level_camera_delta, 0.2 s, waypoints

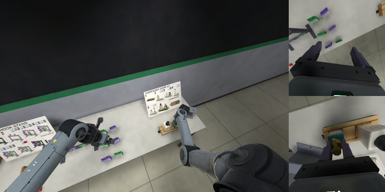R 311 913 429, 0 100 0, -95 0 -32, 32. L -243 682 196, 7 98 17, 96 -2 -28, 94. Base. Camera 1027, 0 78 63, 100 0 0

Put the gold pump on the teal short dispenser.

R500501500500554500468 L500500500 B500500500
